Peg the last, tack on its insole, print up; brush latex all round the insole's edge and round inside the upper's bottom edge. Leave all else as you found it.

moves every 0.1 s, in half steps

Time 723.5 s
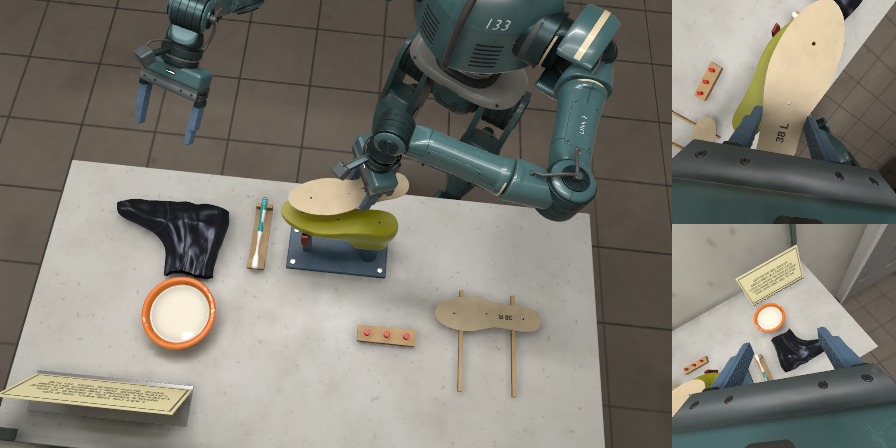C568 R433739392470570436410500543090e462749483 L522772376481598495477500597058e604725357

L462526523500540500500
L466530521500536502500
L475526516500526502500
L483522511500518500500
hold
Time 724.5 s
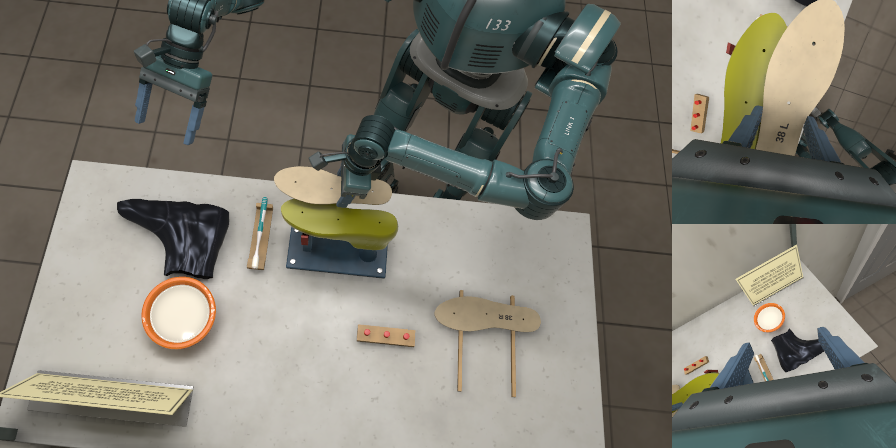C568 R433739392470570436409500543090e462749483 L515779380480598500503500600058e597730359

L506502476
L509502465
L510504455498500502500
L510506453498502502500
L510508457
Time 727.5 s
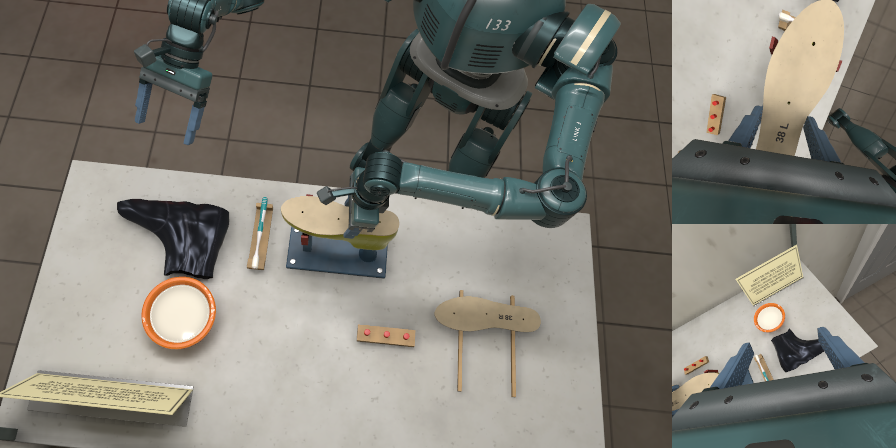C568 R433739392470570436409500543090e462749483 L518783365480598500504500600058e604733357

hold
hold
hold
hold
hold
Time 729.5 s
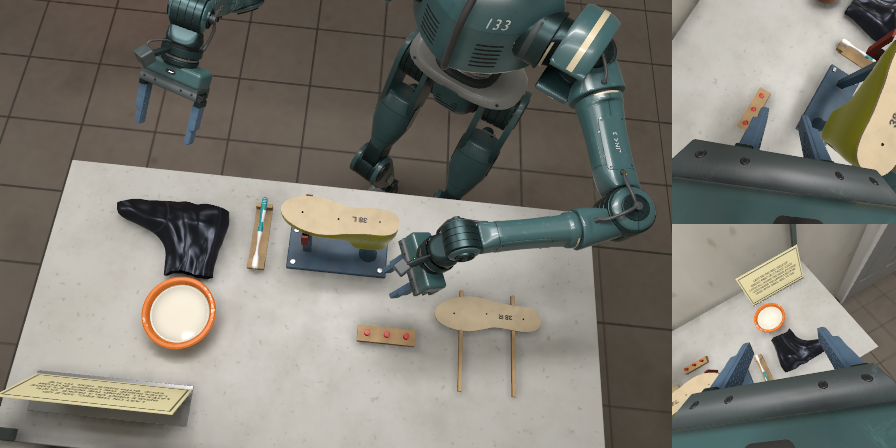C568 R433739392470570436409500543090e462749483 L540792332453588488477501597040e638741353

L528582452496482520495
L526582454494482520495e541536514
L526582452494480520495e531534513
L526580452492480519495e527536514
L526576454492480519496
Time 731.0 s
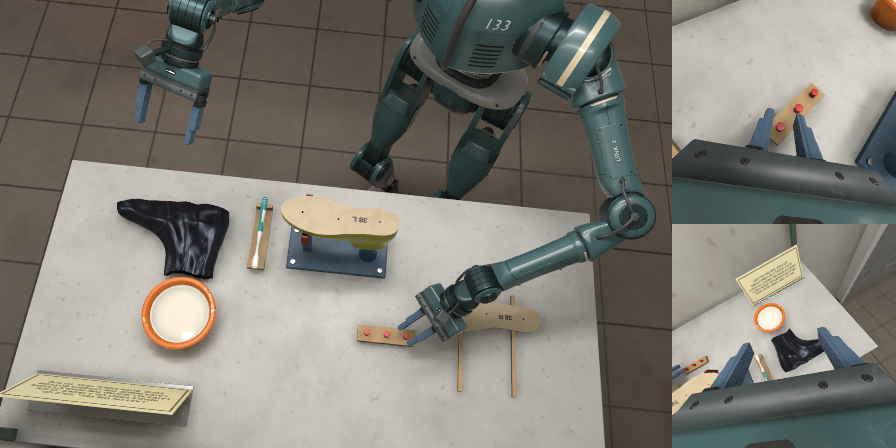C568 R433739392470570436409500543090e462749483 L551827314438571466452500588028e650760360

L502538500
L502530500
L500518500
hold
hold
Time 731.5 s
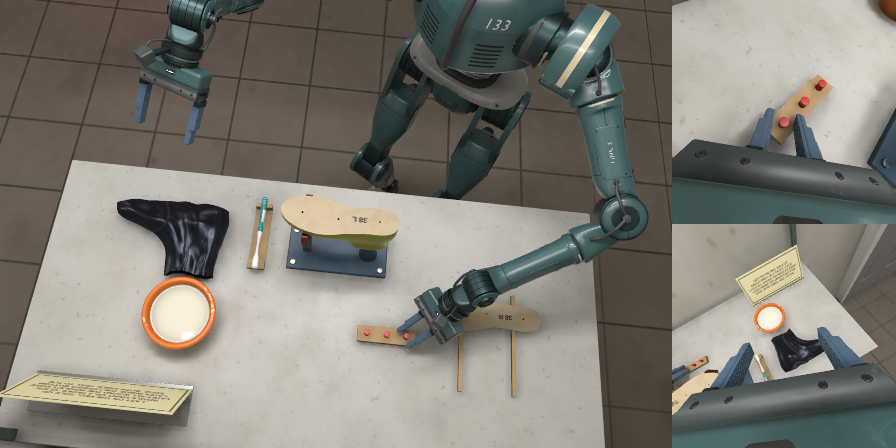C568 R433739392470570436409500543090e462749483 L552832314438571466452500588028e648762360

L500500500
L500500500500500500472
hold
hold
hold
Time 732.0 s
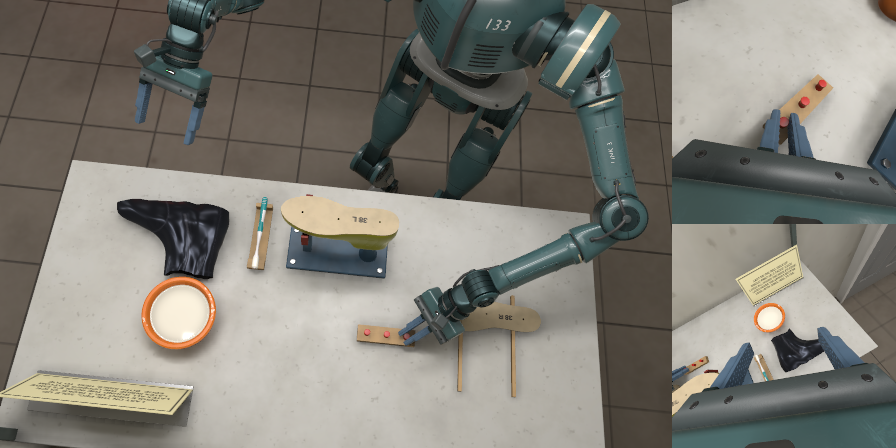C568 R433739392470570436409500543090e462749483 L552832314438571466452500588012e648762360

hold
hold
hold
hold
L500498500
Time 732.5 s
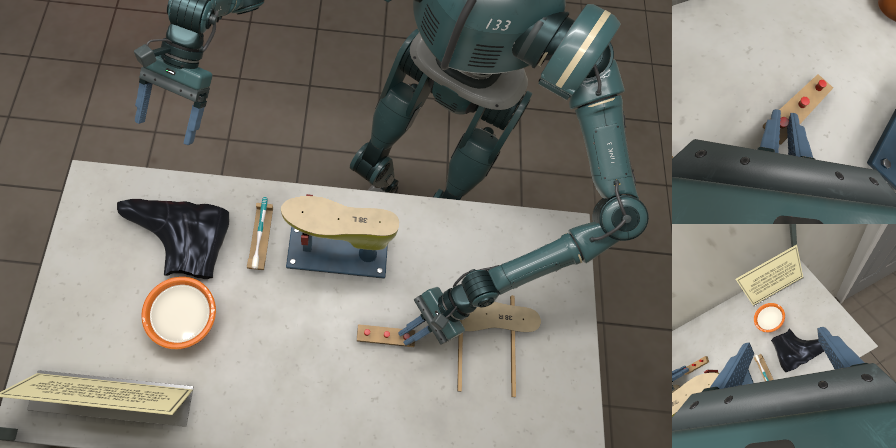C568 R433739391470570436409500543090e462749483 L552832314438571466452500588012e648762360

L500494500
L500484500
L500474500
L500456502
L495440506e515470493
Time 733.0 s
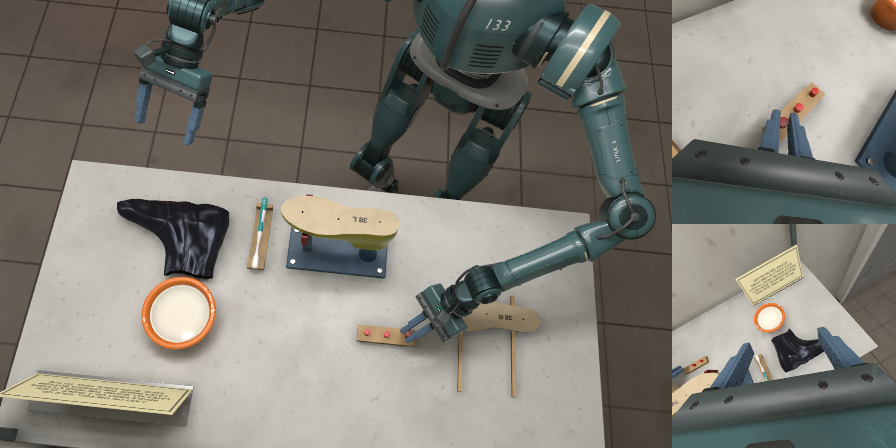C568 R433739391470570436409500543090e462749483 L552824314438571466452500588012e650760360

L491424511e513464491
L486410517
L480406526
L475408534
L468414543
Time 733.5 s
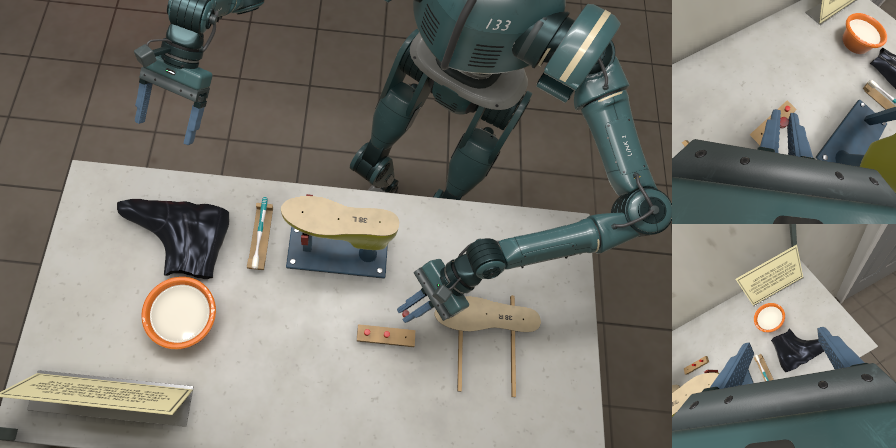C568 R433739392470570436409500543090e462749483 L546800321438571466452500588012e652751358

L462420549
L455426556e469480487
L452434562e459480486
L450442566e449486487
L448450570e441490489
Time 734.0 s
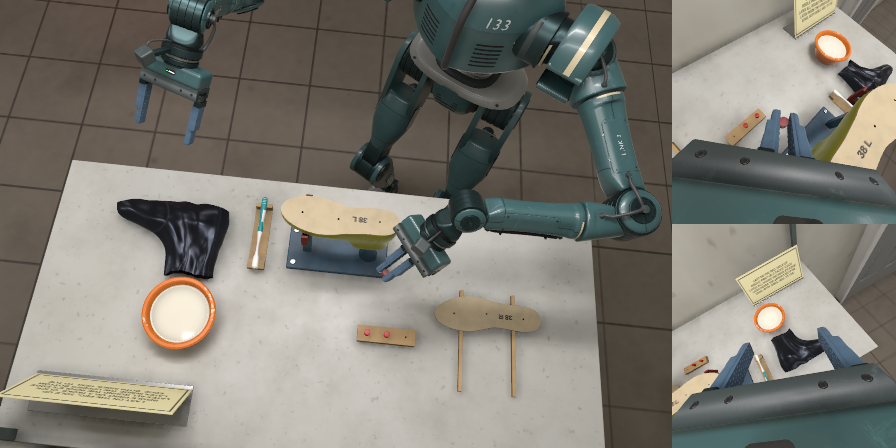C568 R433739392470570436410500543090e462749483 L533781338438571466452500588012e644747355

L443456573e435490490
L441462575e426492493
L439472577498500500500e420492497
L441484577
L448500570
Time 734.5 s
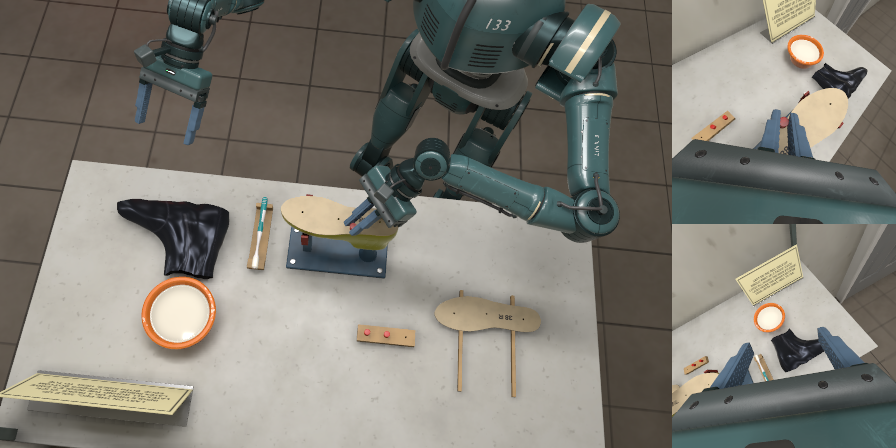C568 R433739392470570436410500543090e462749483 L517773359438571465452500588012e623745353

L457512554
L473516534
L488514517
L497508506
hold
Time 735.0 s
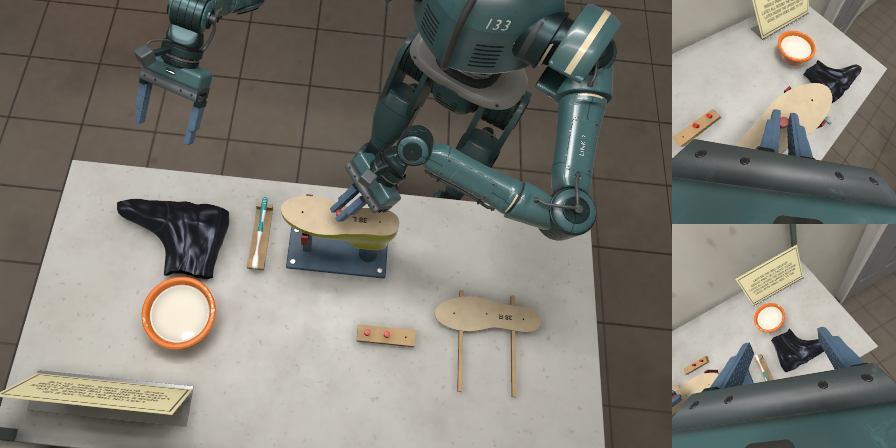C568 R433739391470570436409500543090e462749483 L512777365438571465452500588012e614747355

hold
L500504500
L498508500502500498500
L498510500
L500510500
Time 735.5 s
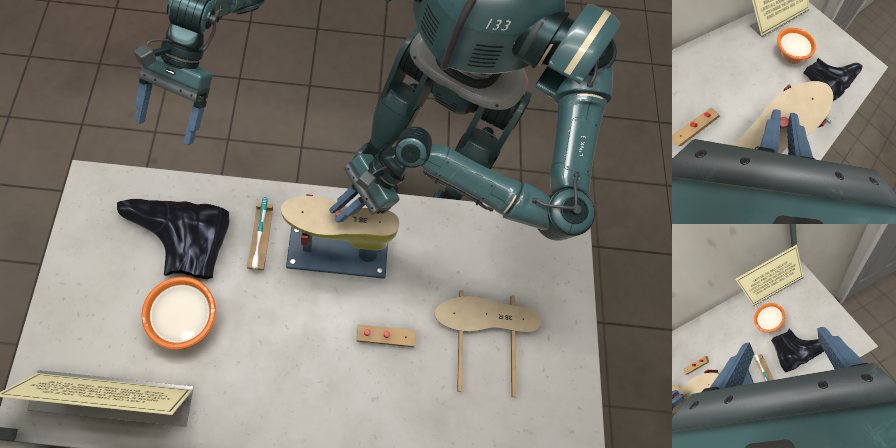C568 R433739391470570436409500543090e462749483 L511778365439571466452500588012e614748355

L502512500
L500512500
L500510500
L500510500
L500512500
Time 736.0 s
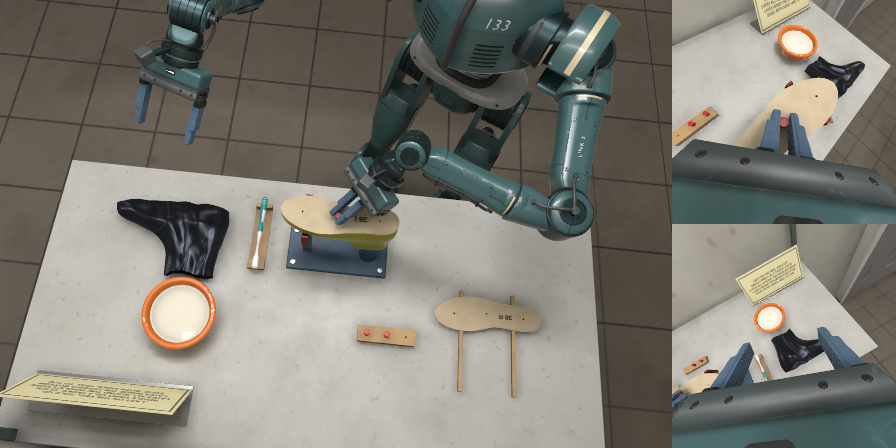C568 R433739391470570436409500543090e462749483 L511781365439571466452500588012e614749356

L500512500
L500514500
L500520500
L500524500
L500528500
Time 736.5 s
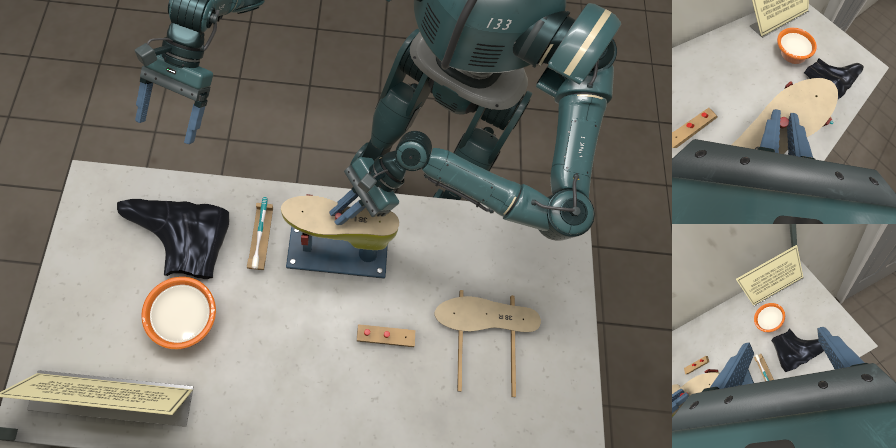C568 R433739392470570436409500543090e462749483 L511781365437570465452500588012e615750356

L500534500503500494500
L500538500
L498502498500500500500
hold
hold
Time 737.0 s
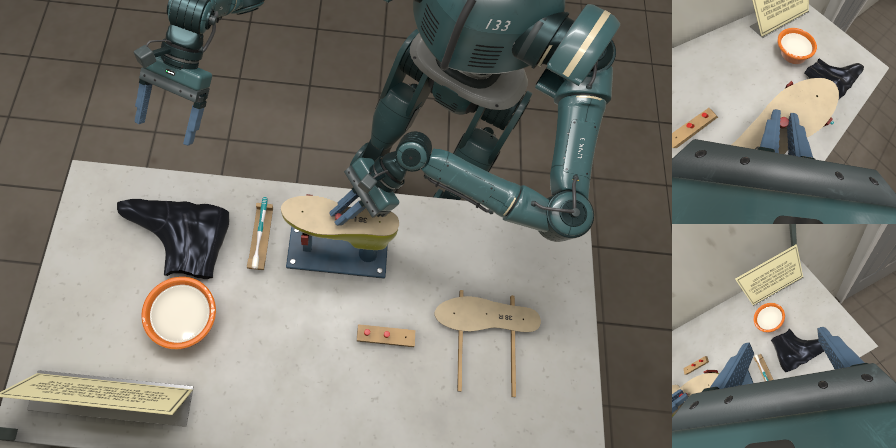C568 R433739391470570436410500543090e462749483 L511782365437569465452500588012e615751356

L496500500500500500500
hold
hold
L498500500500500500500
hold
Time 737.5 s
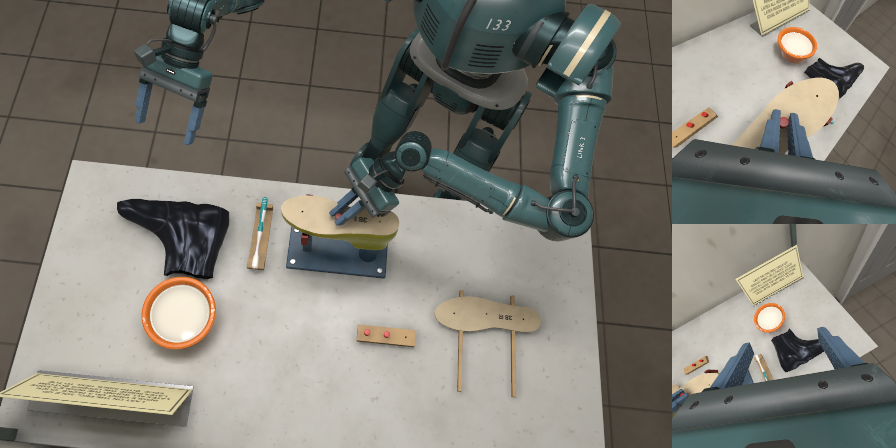C568 R433739392470570436409500543090e462749483 L511782365438570465452500587012e615750356

hold
hold
L500500500
hold
hold
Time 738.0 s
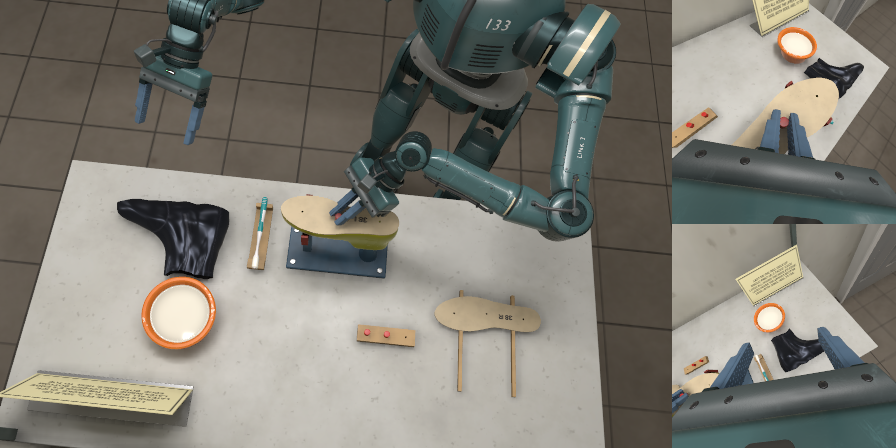C568 R433739392470570436409500543090e462749483 L511782365437570465452500588012e615751356

hold
L500500500500500500516
hold
hold
hold
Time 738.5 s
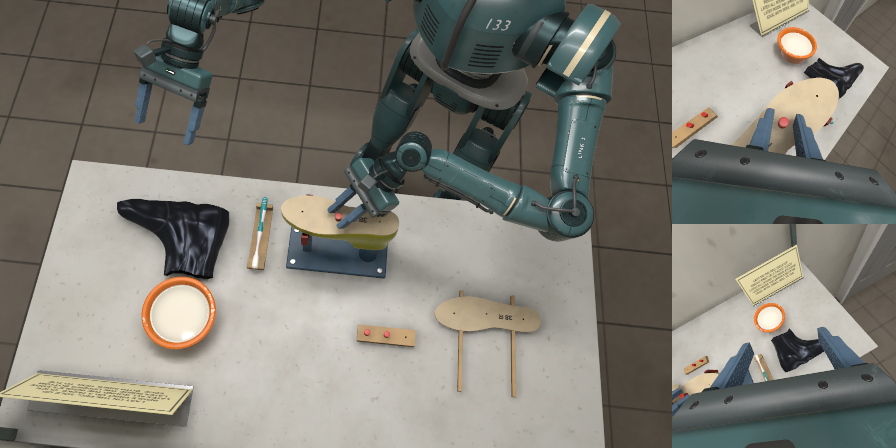C568 R433739391470570436409500543090e462749483 L511782365437570465452500588028e615751356

hold
L498494500
L498484498
L509474489
L522468476
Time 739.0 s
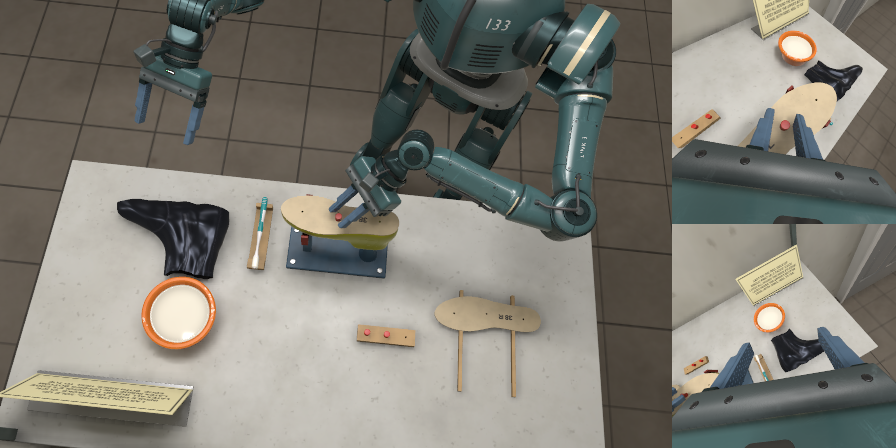C568 R433739392470570436409500543090e462749483 L513778363437570465452500588028e615749355

L538472457
L553484440
L562498429
L565510425
L561520425e582494503
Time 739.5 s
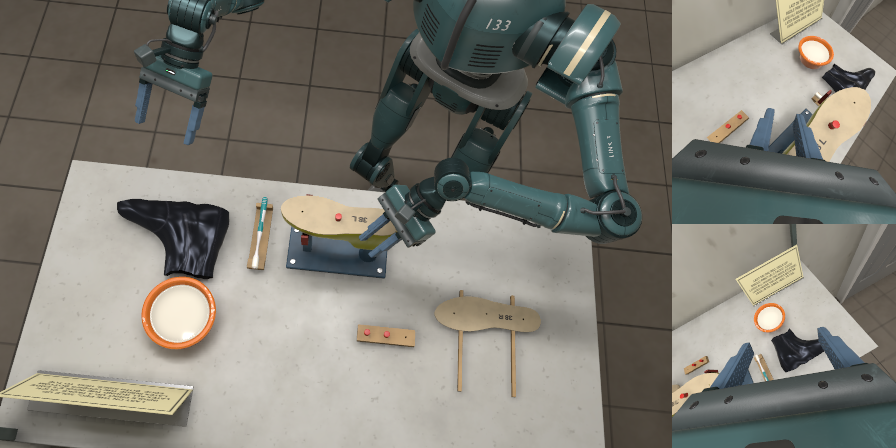C568 R433739391470570436409500542090e462749483 L528776346437570466452500588028e634747354

L559532427
L553544428
L546556432
L538566437
L531574441
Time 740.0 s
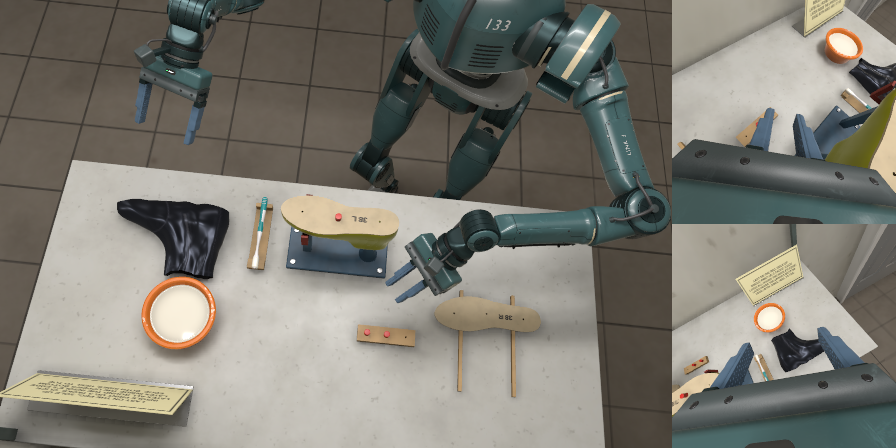C568 R433739392470570436409500543090e462749483 L541791327437570466452500588028e650749356

L521582450
L512588455
L501592462e480526502
L491594471
L486590479
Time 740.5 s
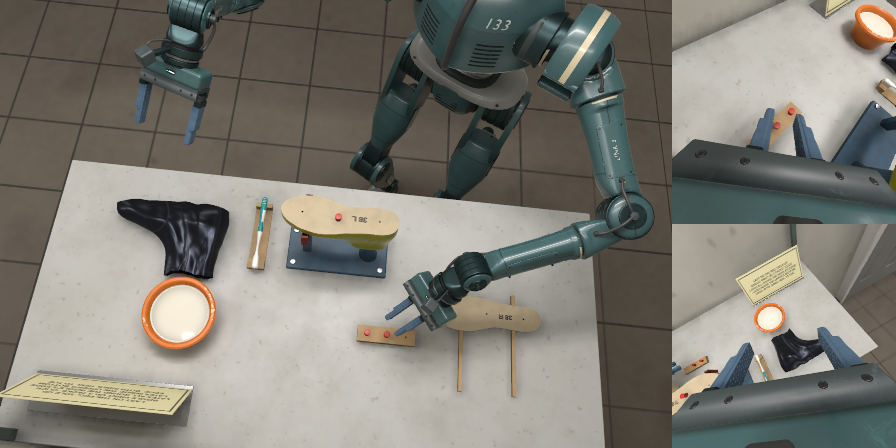C568 R433739391470570436409500543090e462749483 L543816316437570466452500588028e647757358

L483588484500500498500
L485572491
L490556497500500500500
L498536500
L500520500
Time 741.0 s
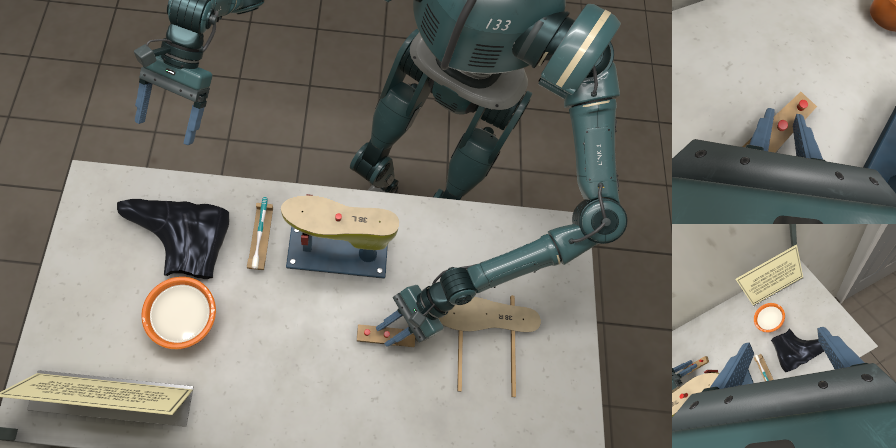C568 R433739391470570436410500543090e462749483 L540832315438570466452500588028e639765360

L500508498
hold
L500500500500500500472
hold
hold
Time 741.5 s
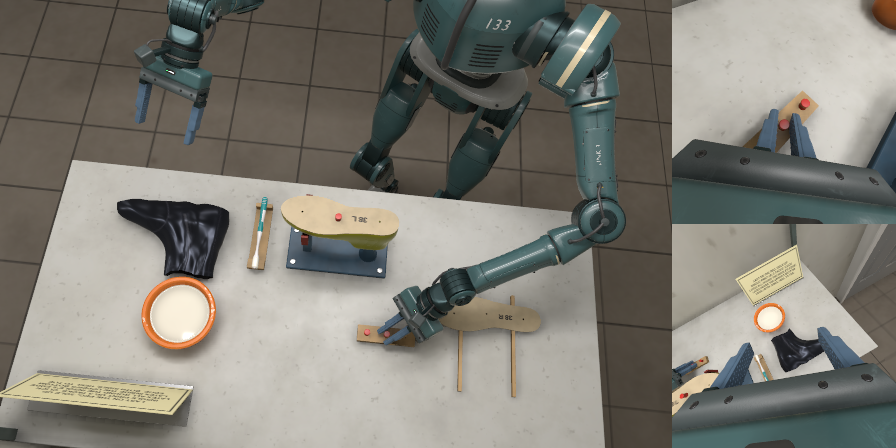C568 R433739391470570436409500543090e462749483 L540832314438570466452500588013e639765360

hold
hold
hold
hold
hold
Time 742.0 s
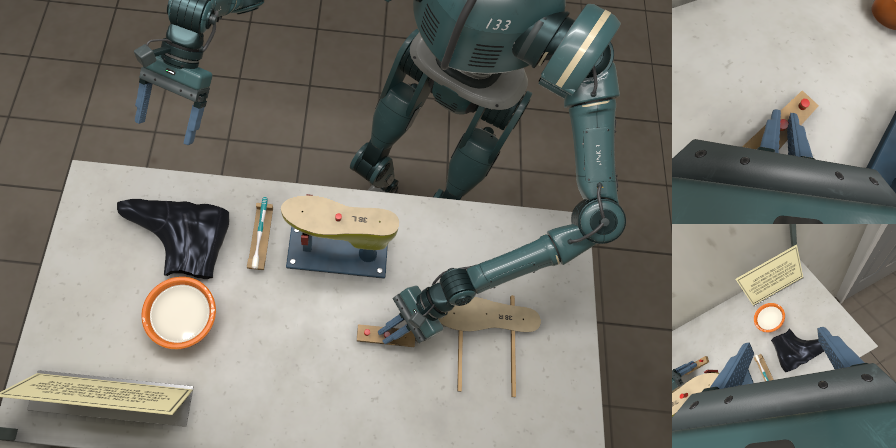C568 R433739392470570436409500543090e462749483 L540832314438570466452500588011e639765360

L500498500
L500494500
L500484500
L500474500
L502456502
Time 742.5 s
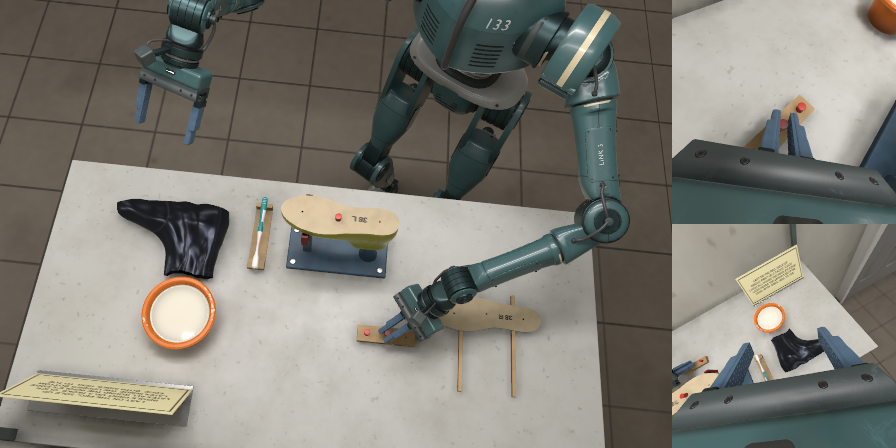C568 R433739391470570436409500543090e462749483 L540828315438570466452500588011e640764359

L504440504e519468490
L501420508e521460488
L501408514e523460490
L498402522e519464492
L492404527e511462491
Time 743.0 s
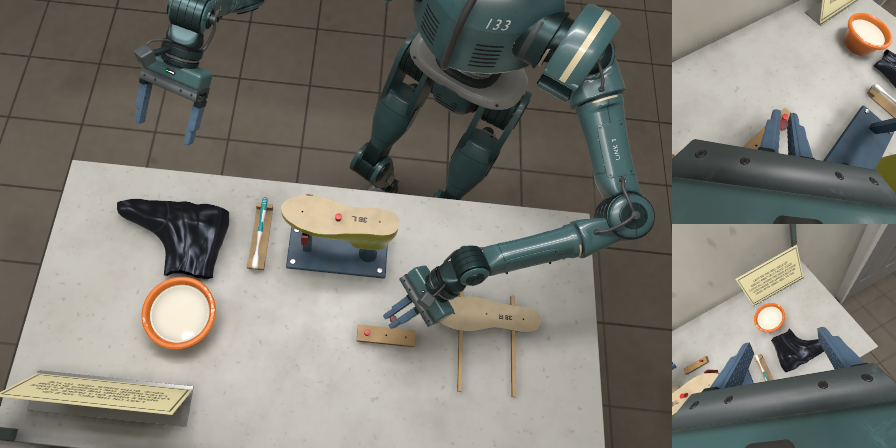C568 R433739392470570436409500543090e462749483 L540804319438570466452500588011e645755357

L483406533
L474412540
L464420549
L455428554
L446440562
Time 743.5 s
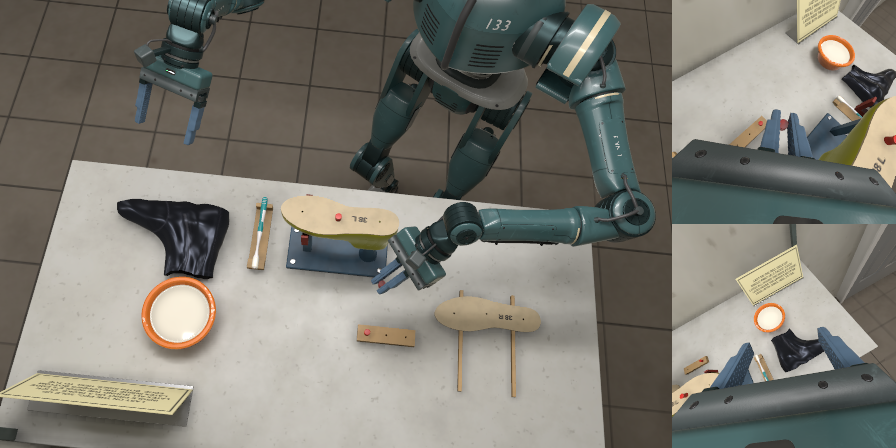C568 R433739392470570436410500543090e462749483 L530781331438570466452500588011e641747354

L440452565
L434464568e430484494
L432474570
L429484572
L426490570
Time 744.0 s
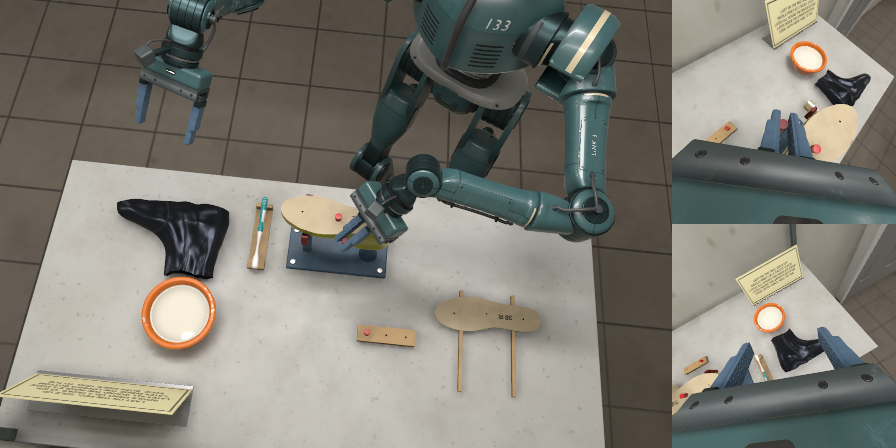C568 R433739391470570436410500543090e462749483 L509773353438570466452500588011e616745354

L426498570
L428506570
L434512562500500500500
L445514549
L465514531
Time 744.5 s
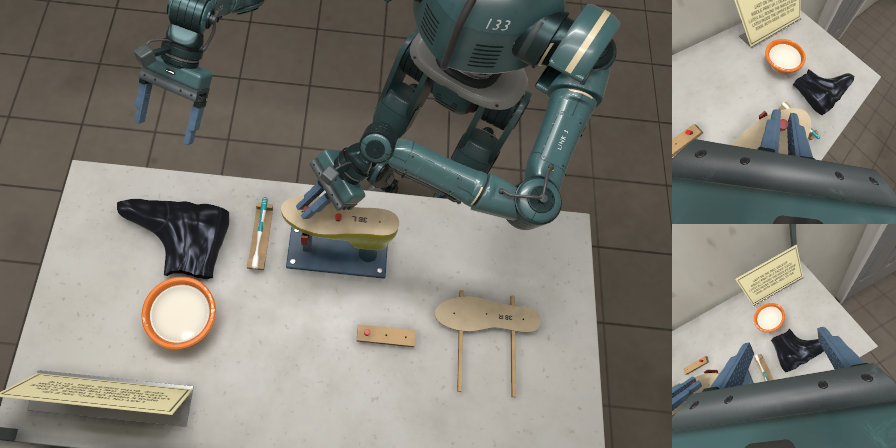C568 R433739392470570436410500543090e462749483 L494776367438571466452500588011e599746360

L485512515
L495506506e496496502
hold
hold
hold
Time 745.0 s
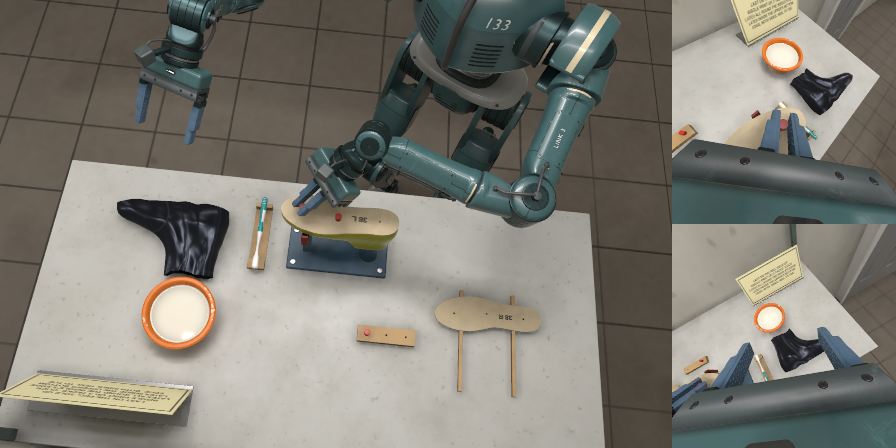C568 R433739392470570436409500543090e462749483 L492777368438570466452500588011e597746361

L500502500
L500504502
L502508504500500498500
L502510504
L500510502
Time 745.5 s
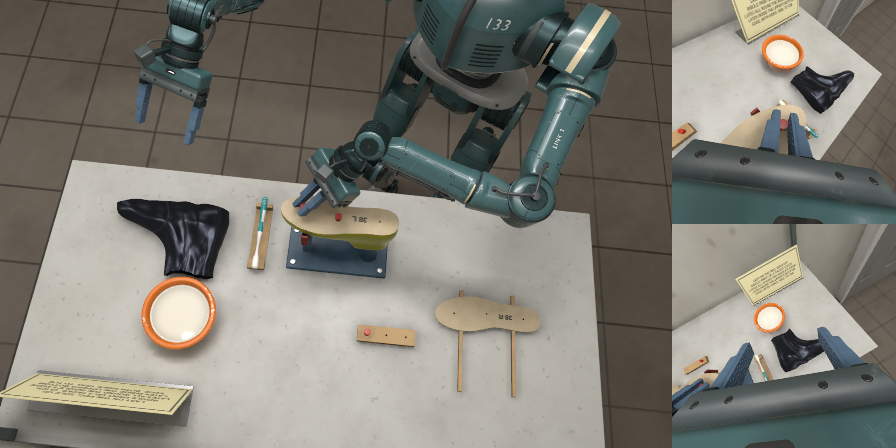C568 R433739392470570436410500543090e462749483 L493779369438571466452500588011e596747361

L500510500
L500510500
L500510500
L500512500
L502516500
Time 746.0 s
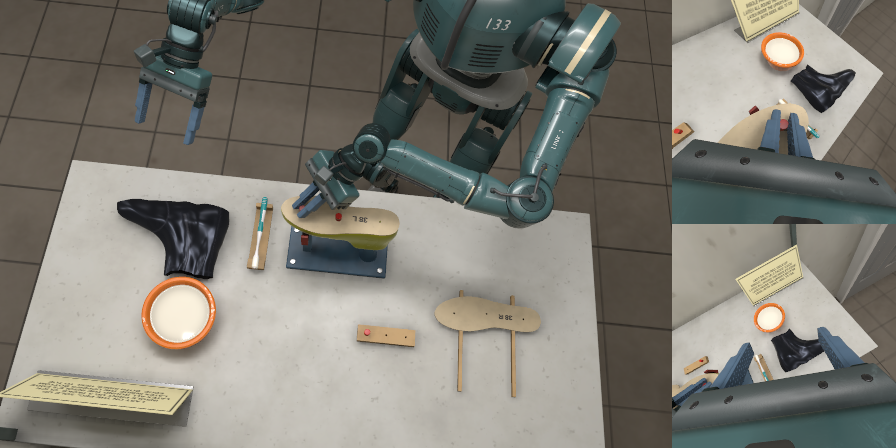C568 R433739392470570436410500543090e462749483 L492782369438571466452500588011e597748361

L502512500
L502516500
L502520500502500498500
L502526498
L502530498
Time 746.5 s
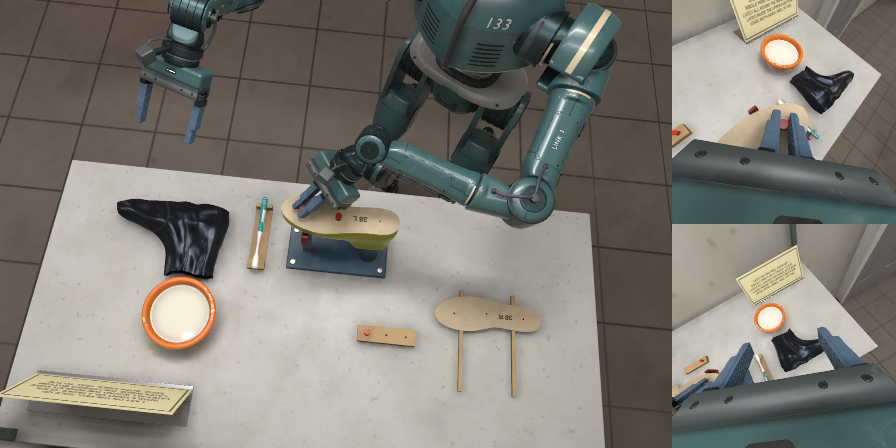C568 R433739392470570436409500543090e462749483 L492782369437569466452500588011e597749361

L502532498
L502536498
L498502498500500500500
L500504498502500496500
hold
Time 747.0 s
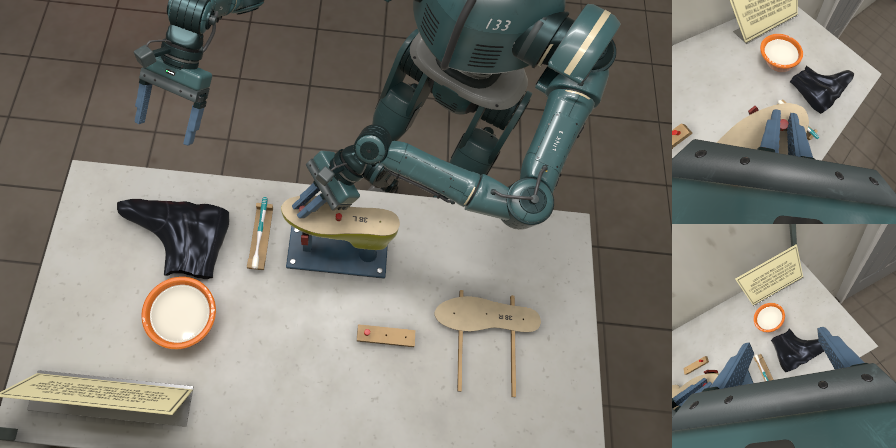C568 R433739391470570436410500543090e462749483 L492782369437570466452500588011e597749361

hold
hold
hold
L500500500500500500500
hold
